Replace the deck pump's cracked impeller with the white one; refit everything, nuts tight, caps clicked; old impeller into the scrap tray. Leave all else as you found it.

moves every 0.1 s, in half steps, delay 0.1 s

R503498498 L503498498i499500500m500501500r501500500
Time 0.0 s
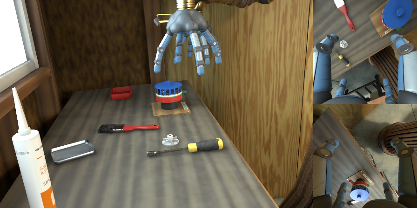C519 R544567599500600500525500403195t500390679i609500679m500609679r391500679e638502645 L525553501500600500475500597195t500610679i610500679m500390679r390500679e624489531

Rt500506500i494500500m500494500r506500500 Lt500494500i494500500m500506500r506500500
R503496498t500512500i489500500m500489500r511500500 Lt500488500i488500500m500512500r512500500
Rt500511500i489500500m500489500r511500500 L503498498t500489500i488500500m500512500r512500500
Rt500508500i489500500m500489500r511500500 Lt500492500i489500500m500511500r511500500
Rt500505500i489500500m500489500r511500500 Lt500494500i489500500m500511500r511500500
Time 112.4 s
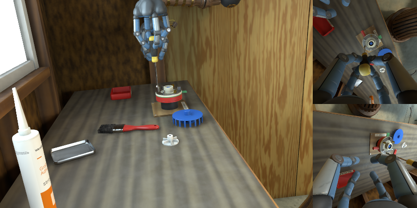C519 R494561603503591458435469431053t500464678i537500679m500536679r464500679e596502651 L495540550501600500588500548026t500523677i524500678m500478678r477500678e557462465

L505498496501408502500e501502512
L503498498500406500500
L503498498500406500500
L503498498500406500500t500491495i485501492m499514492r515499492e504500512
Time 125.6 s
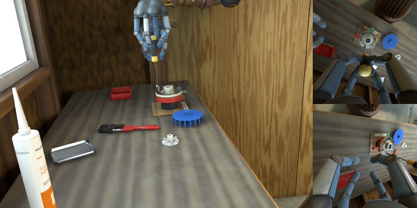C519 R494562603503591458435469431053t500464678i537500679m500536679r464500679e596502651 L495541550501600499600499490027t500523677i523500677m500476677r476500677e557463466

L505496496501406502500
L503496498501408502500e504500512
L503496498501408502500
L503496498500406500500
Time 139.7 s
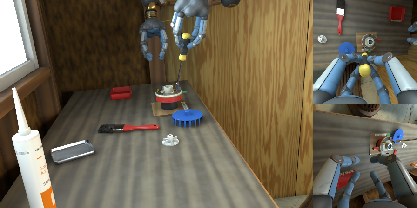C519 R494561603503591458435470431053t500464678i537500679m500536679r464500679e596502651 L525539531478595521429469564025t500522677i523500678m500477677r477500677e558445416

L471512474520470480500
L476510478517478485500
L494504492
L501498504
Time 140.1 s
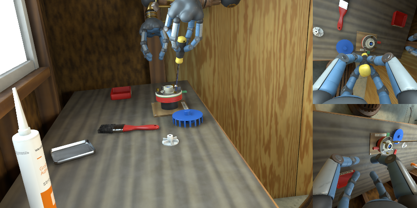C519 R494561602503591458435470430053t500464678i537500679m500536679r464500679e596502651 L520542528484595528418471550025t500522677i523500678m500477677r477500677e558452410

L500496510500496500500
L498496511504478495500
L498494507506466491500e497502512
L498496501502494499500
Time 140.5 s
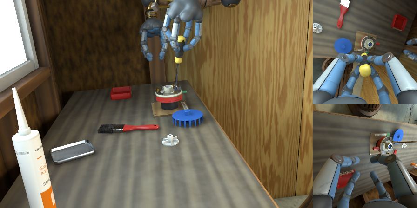C519 R495562603503590458435469431053t500464678i537500679m500536679r464500679e596502651 L520541530484595527411474537025t500523677i523500677m500478677r477500677e558452412

L502496499495534511500
L502496499489556515500e496498515
L498496504486562515500
L493494515488544507500
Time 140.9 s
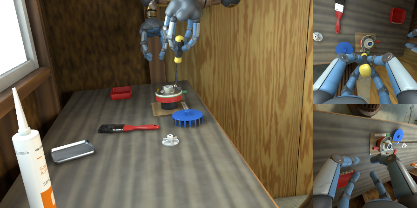C519 R494561603503591458435470430053t500464678i537500679m500536679r464500679e596502651 L519541530485596525432471567025t500523677i523500677m500478677r477500677e557451414

L491492521488514497500
L486492525489472488500e489488573
L484492526491438481500i470503480m498523487r530497481e489490583
L484492526492422479500e492496580
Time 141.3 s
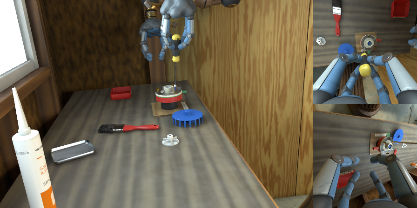C519 R494562603503591458435470431053t500464678i537500679m500536679r464500679e596502651 L516540535490598517425481563025t500523677i523501677m500478676r477500677e556450423

L488494524490426483500
L490496520489468491500
L492498516489516495500
L494498512490552497500e499516553
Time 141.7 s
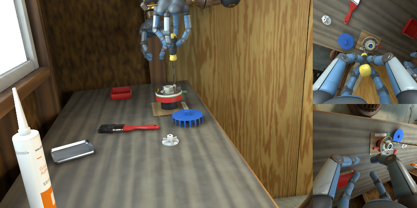C519 R494561603503591458435470430053t500464678i537500679m500536679r464500679e596502651 L513540541498600505407496537025t500523677i523501677m500478677r476500677e554450441

L496500508492566499500e500512547
L501500502496532501500
L505500496498490501500
L504498495500482500500
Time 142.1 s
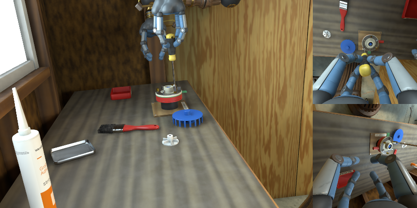C519 R494561603503591458435470431053t500464678i537500679m500536679r464500679e596502651 L512540542500600501418499557025t500523677i523501677m500478677r477500677e555451446

hold
hold
hold
hold
L503502498
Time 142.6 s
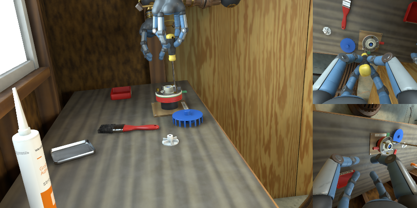C519 R494561603503591458435470431053t500464678i537500679m500536679r464500679e596502651 L512540542500600501416500554025t500523677i523501677m500478677r477500677e555451446

L505504496498492501500
L505502496500460500500
L503498498500426500500e502488516
L502498496500410500500e503476520
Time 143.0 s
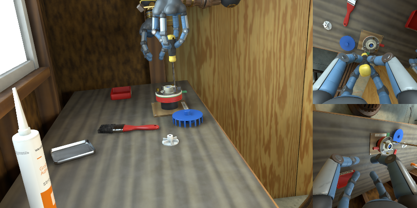C519 R494561603503591458435470431053t500464678i537500679m500536679r464500679e596502651 L512541541500600501404500527025t500523677i523501677m500478677r477500677e555450446

L503496498500408500500
L503496498500408500500e502492513
L503498498498408501500
L503498498500406500500e503488518
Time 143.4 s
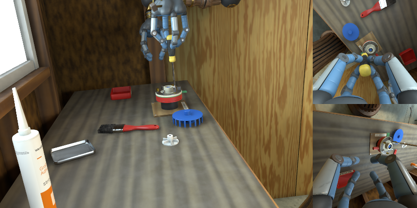C519 R494561603503591458435470431053t500464678i537500679m500536679r464500679e596502651 L512541541499600500409499458025t500523677i523501677m500478677r477500677e555446448

L505496496500406500500
L505496496500408500500e502492516
L504496499500408500500
L504496499500408500500e503494518
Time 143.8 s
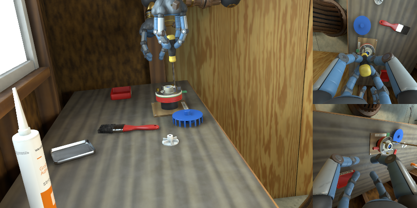C519 R494561603503591458435470431053t500464678i537500679m500536679r464500679e596502651 L512541541499600500459499409025t500523677i523501677m500478677r477500677e556443449

L504498499500406500500e504490519
L503498498500404500500
L503498498500402500500e503494518
L503498498500402500500
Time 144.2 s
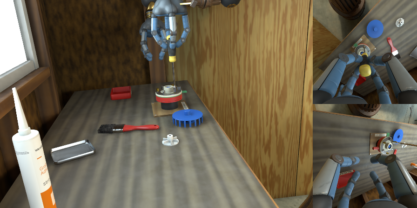C519 R494561603503591458435470431053t500464678i537500679m500536679r464500679e596502651 L513541541500600499531499405025t500523677i523501677m500478677r477500677e557439451

L503496498500402500500e504490519
L504496499500404500500
L503496498501404502500e505488516
L503496498501402502500
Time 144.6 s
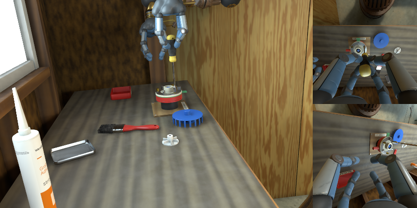C519 R494561603503591458435470431053t500464678i537500679m500536679r464500679e596502651 L513541541500600499587499451025t500523677i523501677m500478677r477500677e558436453

L503496498500402500500e506490518
L502498499500404500500
L502498499501404502500e505490521
L503498498501402502500
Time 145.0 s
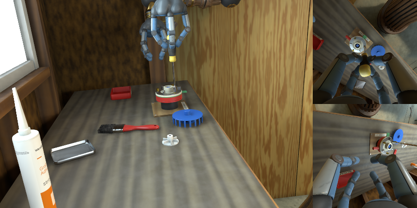C519 R494561603503591458435470431053t500464678i537500679m500536679r464500679e596502651 L512541542501600499597499523025t500523677i523501677m500478677r477500677e559432456

L503496498501402502500e505488521
L503496498501404502500t501484491m497523487r531498480
L503496498501402502500e506488525
L503498498500400500500
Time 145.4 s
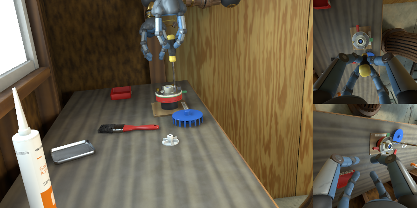C519 R494561603503591458435470431053t500464678i537500679m500536679r464500679e596502651 L513541542501600500556500583025t500523677i523501677m500478677r477500677e561427459

L502498499500398500500t500490495i481502489m498514493r519499489e511486525
L503498498500396500500t500498499i496500498m500503499r504500498
L503496498501414502500t500501500i501500500m500499500r499500500e508488521
L503498498501454502500t500501500i501500500m500499500r499500500
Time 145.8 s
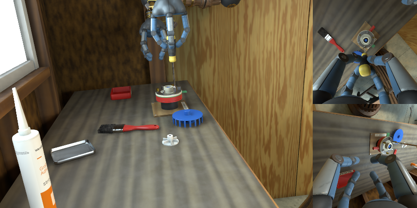C519 R494561603503591458435470431053t500464678i537500679m500536679r464500679e596502651 L512541542501600501485499599028t500524678i525500678m501476677r475500678e563422462

Lt500502500i501500500m500498500r499500500
Lt500502499i502500499m500498499r498500499
Lt500502499m499498499
hold
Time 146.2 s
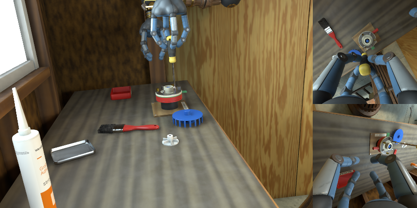C519 R494561603503591458435470431053t500464678i537500679m500536679r464500679e596502651 L512541542501600501479499598033t500526677i527500677m501474677r473500677e564422463

L505498496500522500500t500502501i502500501m500498501r498500501e488528494
L506498498500564500500t500502501i502500501m500497501r497500501e471564467
L505498496498596501500t500503502i503500502m500497502e461596447
L501498494501606502500i502500501m500497501r498500501e461614447
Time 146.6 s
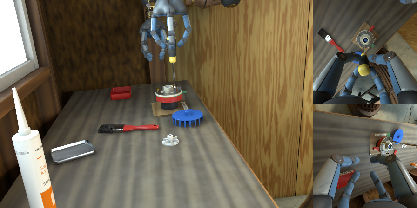C519 R495561603503591458435469431053t500464678i537500679m500536679r464500679e596502651 L513541542501600500522500598038t500529678i529500678m500471678r471500678e559432455

L501500494501604502500m500498501e469618458
L502500496501598502500t500501500e480610470
L503498498501594502500
L504498499498594501500
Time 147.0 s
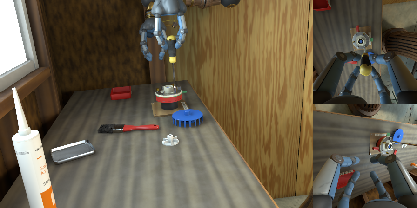C519 R494561603503591458435470430053t500464678i537500679m500536679r464500679e596502651 L512541541500600501583499556041t500531679i530500679m500470678r469500679e555451446

L504498499498594501500
L504500499500592500500
L503500498500592500500e500512510
L502498496500592500500
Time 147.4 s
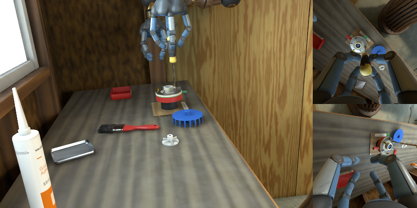C519 R494561603503591458435469431053t500464678i537500679m500536679r464500679e596502651 L512541541500600500599500488041t500531679i530500679m500470678r469500679e554455446

L503496498500592500500e499510513
L503498498500594500500
L504498499500594500500e501508509
L504500499500592500500
